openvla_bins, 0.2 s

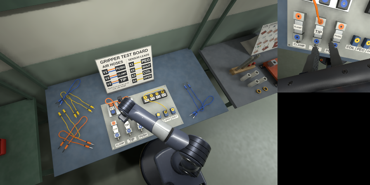R -65 152 859, -4 38 92, 65 -69 31, 25. Base. Camera 1086, 3 -39 -92

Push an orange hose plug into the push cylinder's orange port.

128 128 128 128 128 128 57 130 145 128
